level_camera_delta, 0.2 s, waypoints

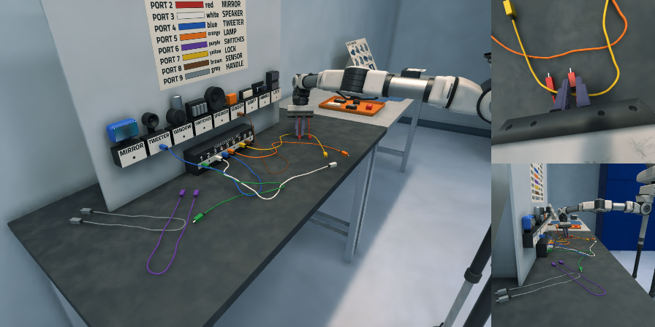R 216 477 1158, -7 89 -46, -99 1 16, 12. Base. Camera 497, -2 47 88, 100 4 0

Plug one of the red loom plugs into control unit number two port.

R500485500500500500488 B500500500
